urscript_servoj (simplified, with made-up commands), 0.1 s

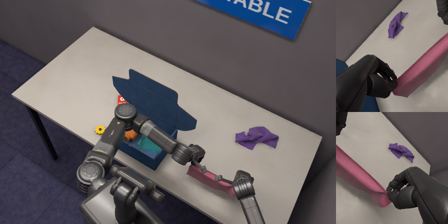R joints 74 46 -72 110 57 -71 40, 504 -140 930, -3 -1 -100, 92 39 -3, 0, tips 15 48 121, 22 58 125, 4 55 124, -12 52 122, -28 54 109. L joints 84 30 -86 116 47 -91 87, 457 61 931, -3 0 -100, -100 -5 3, 0, tips 16 -45 122, 20 -58 125, 4 -55 123, -13 -53 122, -28 -56 109. Torso joints 283. Base. Camera -176 -316 2297, 44 40 -81, 71 -70 4
right: servoj([1.2856, 0.7990, -1.2521, 1.9150, 0.9893, -1.2306, 0.6991])
right: rq_move(255)
right: set_thumb([0.015, 0.048, 0.121])
right: set_index([0.022, 0.058, 0.125])
right: set_middle([0.004, 0.055, 0.124])
right: set_ring([-0.012, 0.052, 0.122])
right: set_little([-0.028, 0.054, 0.109])
left: servoj([1.4615, 0.5293, -1.5037, 2.0306, 0.8258, -1.5965, 1.5227])
left: rq_move(255)
left: set_thumb([0.016, -0.045, 0.122])
left: set_index([0.020, -0.058, 0.125])
left: set_middle([0.004, -0.055, 0.123])
left: set_ring([-0.013, -0.053, 0.122])
left: set_little([-0.028, -0.056, 0.109])
set_torso([0.283])
set_base([0.000, 0.000, 0.0000])

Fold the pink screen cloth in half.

right: servoj([1.2833, 0.7503, -1.2664, 1.8295, 0.9968, -1.2277, 0.6609])
right: set_thumb([0.018, 0.067, 0.111])
right: set_index([0.020, 0.043, 0.119])
right: set_middle([0.005, 0.048, 0.121])
right: set_ring([-0.012, 0.053, 0.122])
left: servoj([1.4408, 0.5292, -1.5087, 1.9621, 0.8304, -1.5481, 1.4749])
left: set_thumb([0.019, -0.066, 0.111])
left: set_index([0.020, -0.042, 0.119])
left: set_middle([0.004, -0.051, 0.121])
set_base([0.000, 0.000, -0.0003])
